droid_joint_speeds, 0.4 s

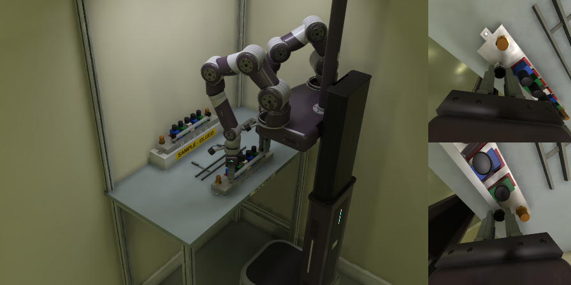R joints -45 22 86 72 96 0 63, 225 -23 78, -1 0 -100, 92 -40 0, 25. L joints 15 38 64 102 0 -25 -158, 224 232 79, 1 0 -100, 60 -80 1, 24. Torso joints 935. Base. Camera -790 1575 1382, 53 -64 -56, -77 -64 0

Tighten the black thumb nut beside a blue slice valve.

[-0.01, 0.00, -0.01, 0.01, -0.99, -0.01, -0.94, 0.58, -0.01, 0.01, 0.00, -0.01, 0.01, 0.01, 1.94, 0.58, 0.000, 0.000, 0.000, 0.000]
